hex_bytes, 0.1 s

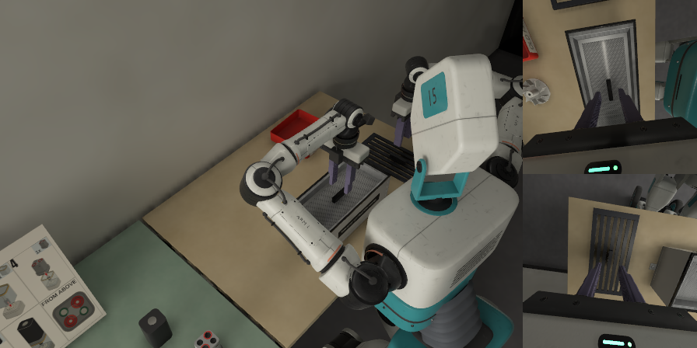R 400 1038 1142, 0 100 1, -70 0 -72, 42. L 174 1008 922, 0 100 0, 72 0 -70, 42. Base. Camera 1147, -4 72 69, 100 5 0

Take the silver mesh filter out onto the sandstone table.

80080179D8027F9806ACB800800800800800800ACE800800800
